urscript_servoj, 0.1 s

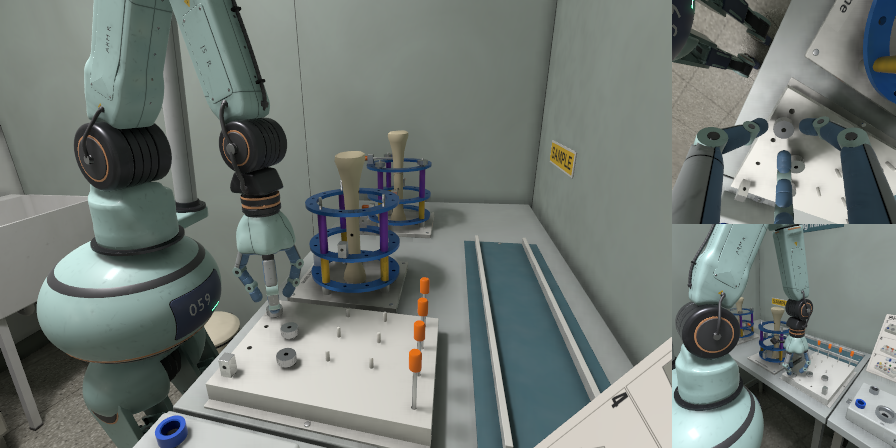R joints 10 16 143 3 17 -12, 285 -52 38, 0 0 -100, 100 -1 0, 41, tips 0 -29 147, 25 14 146, -25 15 146. Torso joints 313. Base. Camera 560 -535 349, -29 90 -33, 96 29 -6
servoj([0.1740, 0.2710, 2.4966, 0.0470, 0.2954, -0.2127])
rq_move(181)
set_thumb([0.000, -0.029, 0.147])
set_index([0.025, 0.014, 0.146])
set_middle([-0.025, 0.015, 0.146])
set_torso([0.313])
set_base([0.000, 0.000, 0.0000])

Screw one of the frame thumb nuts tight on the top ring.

servoj([0.1733, 0.3199, 2.4988, 0.0563, 0.2440, -0.2218])
set_index([0.025, 0.015, 0.146])
